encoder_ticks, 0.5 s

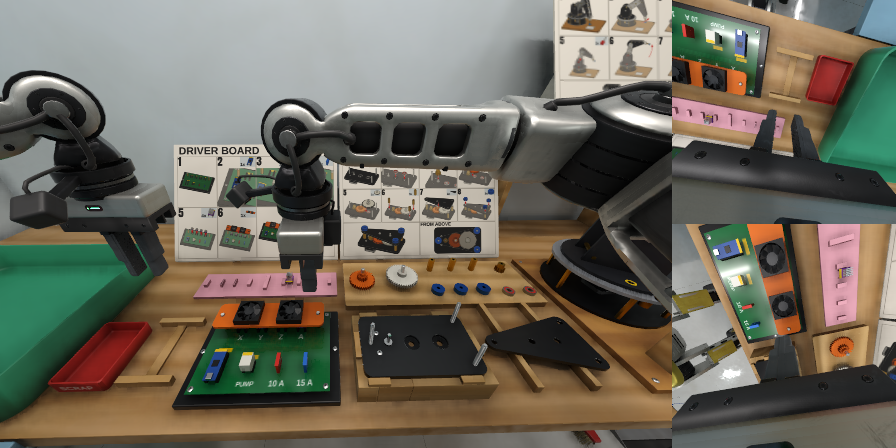R joints 110 10 -91 94 -70 91 -6, 378 29 135, 0 1 -100, 100 -1 0, 0. L joints 114 60 -94 109 -73 102 -131, 397 269 157, 0 0 -100, 2 100 0, 22. Torso joints 238. Base. Camera 130 -3 376, 87 -3 -50, -3 -100 0
3300,2166,1009,3121,1250,3078,1985,0,3346,2734,981,3284,1217,3212,553,22,238,0,0,2048

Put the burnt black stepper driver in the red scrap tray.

3267,2025,990,2982,1224,3056,1981,70,3346,2733,981,3284,1218,3213,554,22,238,0,0,2048
